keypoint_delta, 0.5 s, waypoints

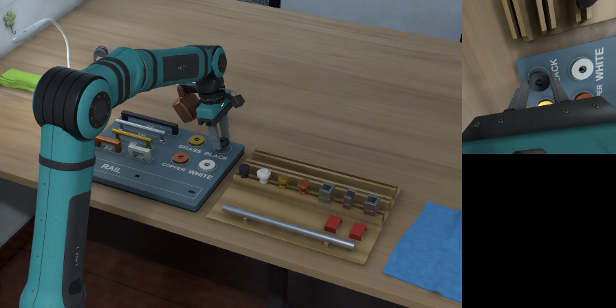R -44 1135 1656, 14 99 -7, -44 0 -90, 41. Camera 1935, -1 58 81, 100 2 0

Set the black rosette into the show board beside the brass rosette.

R501510500496500492504501510
